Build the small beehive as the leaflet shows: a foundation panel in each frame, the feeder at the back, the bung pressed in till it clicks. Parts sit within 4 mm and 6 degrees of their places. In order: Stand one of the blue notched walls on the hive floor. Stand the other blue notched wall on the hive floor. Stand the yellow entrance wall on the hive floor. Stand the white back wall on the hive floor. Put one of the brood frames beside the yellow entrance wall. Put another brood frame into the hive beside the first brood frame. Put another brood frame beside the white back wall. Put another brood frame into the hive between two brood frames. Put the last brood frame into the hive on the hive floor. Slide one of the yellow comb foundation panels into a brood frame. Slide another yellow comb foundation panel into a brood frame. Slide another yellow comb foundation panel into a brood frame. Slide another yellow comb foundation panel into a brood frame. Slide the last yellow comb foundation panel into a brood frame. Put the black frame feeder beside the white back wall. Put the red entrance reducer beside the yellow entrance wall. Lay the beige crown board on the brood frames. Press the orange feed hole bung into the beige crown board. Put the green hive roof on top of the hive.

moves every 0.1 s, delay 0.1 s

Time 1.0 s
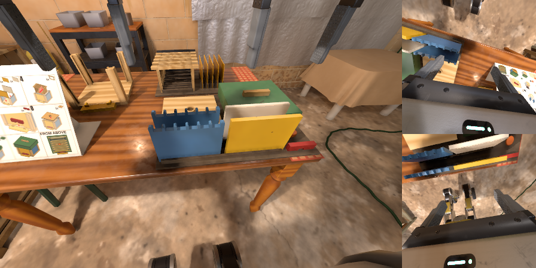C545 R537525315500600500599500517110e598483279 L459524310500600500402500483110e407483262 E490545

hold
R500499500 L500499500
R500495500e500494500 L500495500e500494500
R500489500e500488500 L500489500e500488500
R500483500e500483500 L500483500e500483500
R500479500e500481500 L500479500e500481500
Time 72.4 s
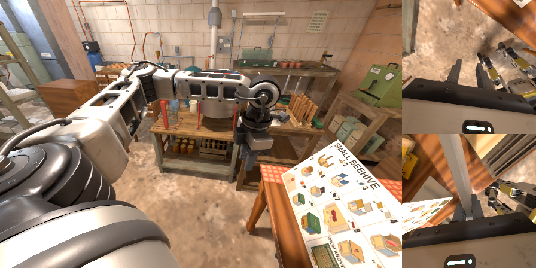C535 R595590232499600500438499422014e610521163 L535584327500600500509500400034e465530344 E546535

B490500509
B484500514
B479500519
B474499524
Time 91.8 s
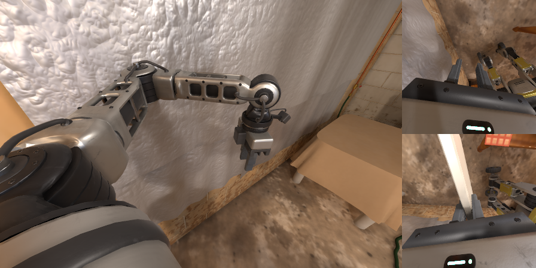C535 R595590232499600500438499422014e610521162 L535584327500600500509500400034e464530344 E546535

B463500497
B452500496
B445500495
B440500495
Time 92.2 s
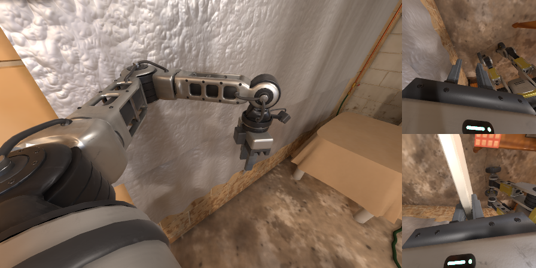C535 R595590232499600500438499422014e610521162 L535584327500600500509500400034e464530344 E546535

B437501495
B438501495
B441500495
B447500496
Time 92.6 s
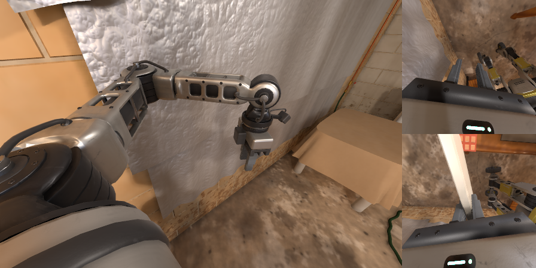C535 R595590232499600500438499422014e610521163 L535584327500600500509500400034e465530344 E546535

B455500496
B466500497
B477500498
B490500499
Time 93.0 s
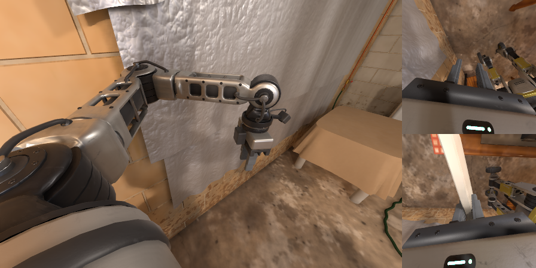C535 R595589232500600500438500422014e610521163 L535583327500600500509500400034e465530345 E546535

B498500496
B501500488
B501500478
B500500468
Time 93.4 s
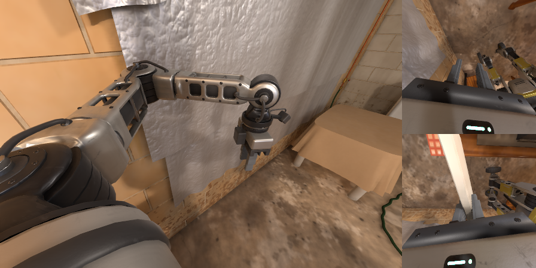C535 R595590232499600500438499422014e610521162 L535584327500600500509500400034e465530344 E546535

R500499499 L501500499 B499500458
B499500450
B500500443
R500500499 B500500436
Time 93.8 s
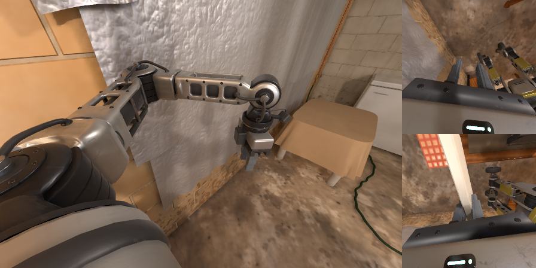C535 R595590232499600500438499422014e610521162 L535584327500600500509500400034e465530344 E546535

B500500430
B500500426
B500500424
R500499500 B500500422
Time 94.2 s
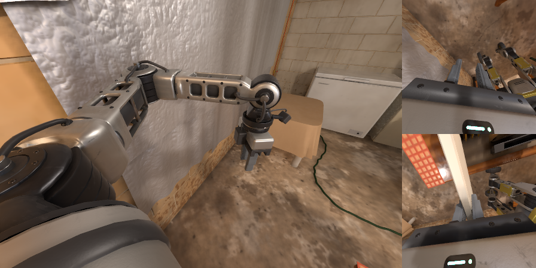C535 R595590231499600500438499422014e610521162 L535584327500600500509500400034e465530344 E546535

B500500421
B500500422
B500500424
L500500500 B500500428
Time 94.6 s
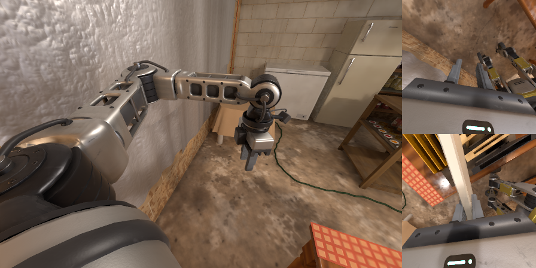C535 R595590231499600500438499422014e610521162 L535584327500600500509500400034e465530344 E546535

B500500433
B500500439
B500500446
B500500454
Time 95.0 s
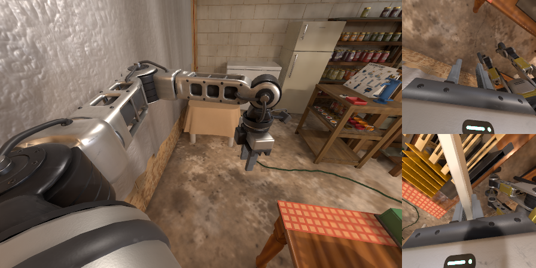C535 R595590231499600500438499422014e610521162 L535584327500600500509500400034e465530344 E546535

B500500463
R500499501 B500500472
L499500501 B500500482
B500500491
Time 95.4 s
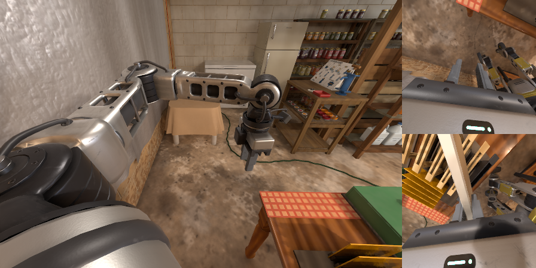C535 R595590231499600500438499422014e610521162 L535584327500600500509500400034e465530344 E546535

R499499501
L499500500
hold
hold
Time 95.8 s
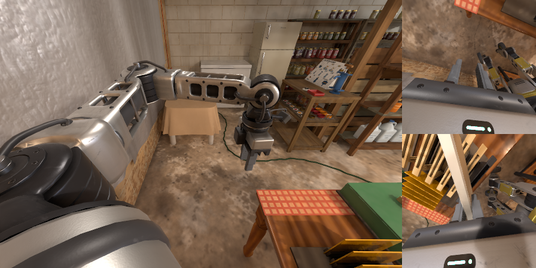C535 R595589232499600500438499422014e610521163 L535584327500600500509500400034e465530344 E546535

hold
E496500
E480500
E455500
E425500
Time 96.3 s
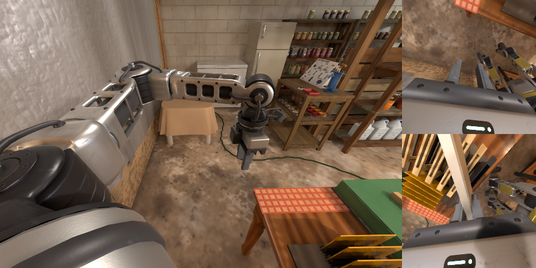C535 R595589236499600500441499419014e613521167 L530584328500600500513500401034e460530342 E543535

E396500
E371500
E353500
E342500
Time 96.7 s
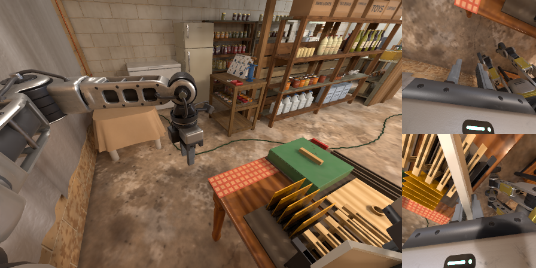C535 R582589276500600499483499401014e628521223 L483584331500600500556500417034e413530312 E517535

E340500
E346500
E361500
E382500
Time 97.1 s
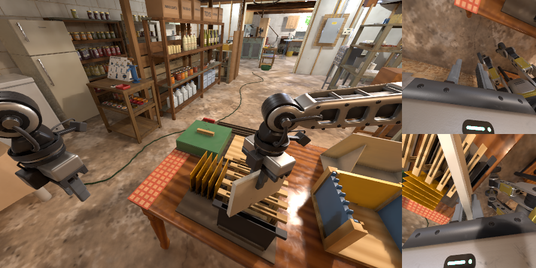C535 R533589316500600499550499413014e603521305 L422584295500600500596500472034e380530236 E477536

E410500
E442500
hold
hold
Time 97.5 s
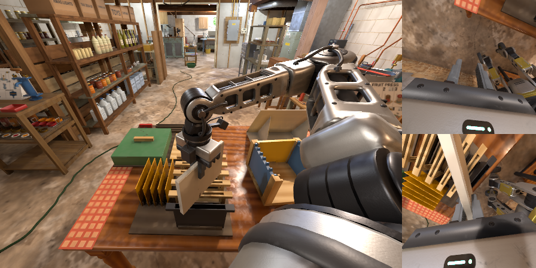C535 R498589321500600499579499438014e567521337 L403584261500600500600500509034e386530190 E456536

hold
hold
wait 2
R502498500
R511494503500503500500
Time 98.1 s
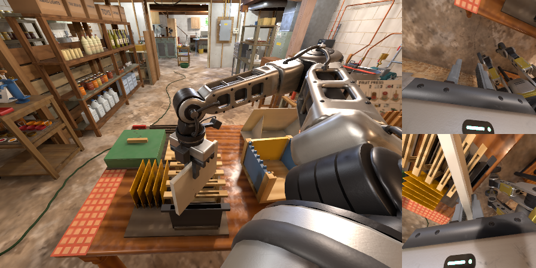C535 R496589321500600499580499440014e564521338 L402584258500600500599500512034e387530188 E454536

R522489506500506500500
R534486509500508500500
R543485511500510500500
R547487512500511500500
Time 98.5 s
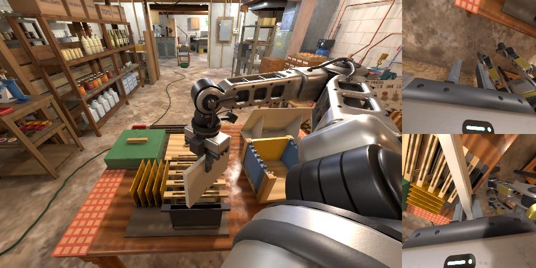C535 R507585325500600499574500433014e576527334 L402584258500600500599500512034e387530188 E454536

R549491512500511499500
R549495512500511499500
R549499513501512499500e530530459
R549503513501512499500e527516457
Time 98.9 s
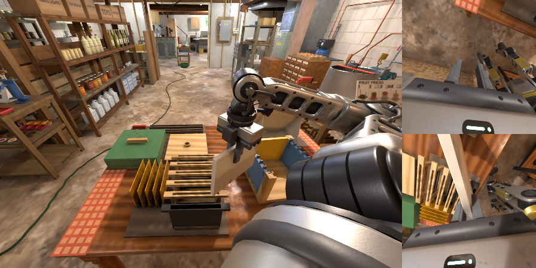C535 R528581330499600499562500421014e595545318 L402584258500600500599500512034e387530188 E454536

R550506513500512499500e526505455
R550507513500512499500e523496456
R549507513500512499500e519488459
R549507513500512499500e515480463
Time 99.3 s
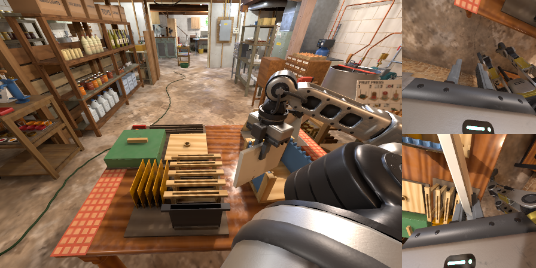C535 R550584335499600499546500411014e606548298 L402583258500600500599500512034e387530188 E454536

R549507513501512499500e511477467
R549505513501511499500e507486473
R549503514501511499500
R547502513500511500500
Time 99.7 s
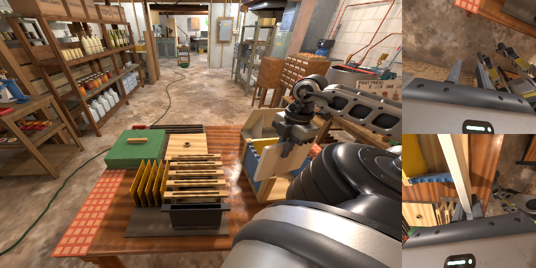C535 R571587341500600500530500405014e612541283 L402584258500600500599500512034e387530188 E454536

R544500511500511499500
R537499509501509499500e501501492
R529499508501507499500e500504497
R518502505500504500500e500502499
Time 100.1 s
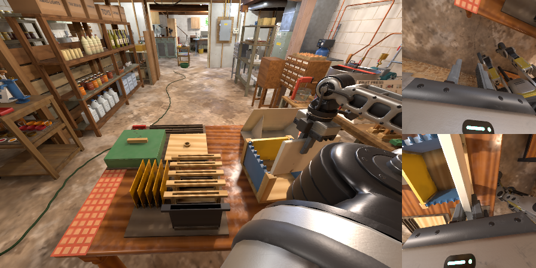C535 R589587346500600501515501401014e613541278 L402584258500600500599500512034e387530188 E454536

R508504502500502500500
R503503500
hold
hold
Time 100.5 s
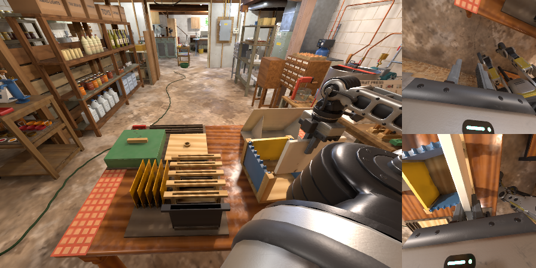C535 R593589347500600500512501401014e613541278 L402584258500600500599500512034e387530188 E454536

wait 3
R499503501
R499507502500501499500
R499510501
R499513500500500500500
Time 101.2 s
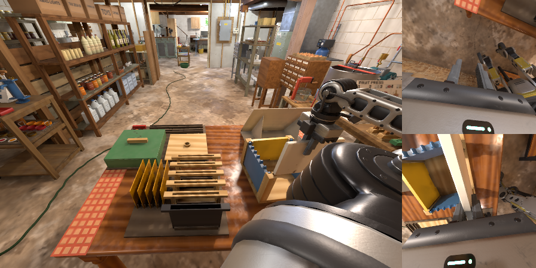C535 R593591347500600500512500401014e613541278 L402584258500600500599500512034e387530188 E454536

R500521500
R500530500e499508501
R500535500e499509501
R500537500e499508501
